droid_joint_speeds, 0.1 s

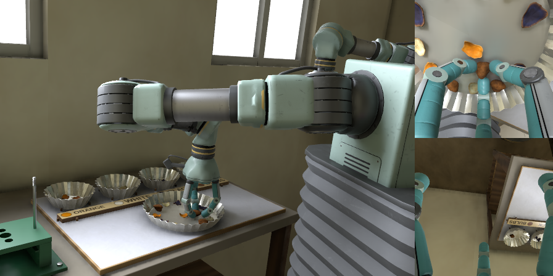R joints 103 23 -84 104 -117 121 132, 448 -64 259, 0 0 -100, 0 100 0, 142, tips 0 -82 147, 71 41 147, -71 41 147. L joints 74 68 -93 128 -135 95 33, 358 317 29, 0 0 -100, 100 -1 0, 20, tips 0 17 147, 16 -10 147, -15 -9 147. Torso joints 347. Base. Camera -560 646 468, 91 -33 -24, -32 -94 9

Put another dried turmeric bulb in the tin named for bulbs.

[0.00, 0.00, 0.00, 0.00, 0.00, 0.00, 0.00, 0.00, 0.000, 0.000, 0.000, 0.000, 0.000, 0.000, 0.000, 0.000, 0.000, 0.01, 0.01, 0.00, 0.01, 0.01, 0.01, -0.01, 0.98, 0.000, -0.027, -0.008, -0.027, 0.016, -0.013, 0.027, 0.016, -0.013, -0.001, 0.000, 0.000, 0.00]
